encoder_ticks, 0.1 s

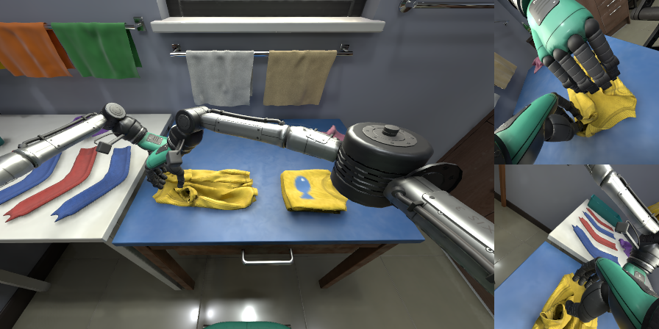R joints 94 -2 -90 64 101 -54 -27, 493 216 823, -6 1 -100, 3 100 0, 38, tips 15 20 124, 21 73 126, 4 73 125, -13 73 122, -28 76 109. L joints 82 45 -75 59 114 -76 -82, 597 262 773, -1 0 -100, -4 100 0, 0, tips 17 -47 124, 23 -62 126, 2 -49 125, -12 -48 122, -28 -50 109. Torso joints 174. Base. Head 0 33. Camera 182 0 1218, 70 0 -71, 0 -100 0
3115,2020,1024,2776,3199,1438,1737,38,15,20,124,21,73,126,4,73,125,-13,73,122,-28,76,109,2982,2565,1198,2721,3349,1182,1116,0,17,-47,124,23,-62,126,2,-49,125,-12,-48,122,-28,-50,109,174,0,0,2048,2047,2424

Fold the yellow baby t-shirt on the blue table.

3115,1987,1017,2757,3178,1453,1752,38,15,21,124,21,73,126,4,74,125,-13,73,122,-28,76,109,2982,2565,1198,2721,3349,1183,1116,0,20,-80,103,20,-39,117,5,-40,120,-12,-49,122,-28,-51,109,174,0,0,2048,2047,2424
